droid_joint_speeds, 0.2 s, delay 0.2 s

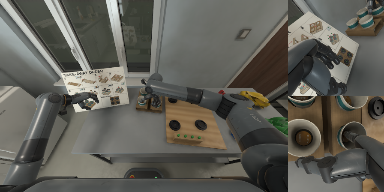R joints 60 39 -69 94 76 -89 114, 516 -37 85, -50 42 -75, 44 -63 -65, 62, tips 83 15 105, 34 145 93, 6 40 64, -13 38 59. L joints -5 37 14 114 72 -72 -32, 507 342 134, 13 -21 -97, -77 60 -23, 44, tips 17 -17 124, 26 -77 124, 6 -77 124, -15 -77 121. Torso joints 741. Base. Head 0 49. Camera 128 0 653, 66 0 -75, 0 -100 0

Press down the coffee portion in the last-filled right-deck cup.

[0.00, -0.01, 0.00, -0.01, 0.00, 0.00, 0.00, 0.35, 0.000, 0.000, 0.000, 0.000, 0.000, 0.000, 0.000, 0.000, 0.000, 0.000, 0.000, 0.000, 0.00, 0.00, 0.00, 0.00, 0.00, 0.00, 0.00, 0.54, 0.000, 0.000, 0.000, 0.000, 0.000, 0.000, 0.000, 0.000, 0.000, 0.000, 0.000, 0.000, 0.000, 0.000, 0.000, 0.00, 0.00, 0.00]
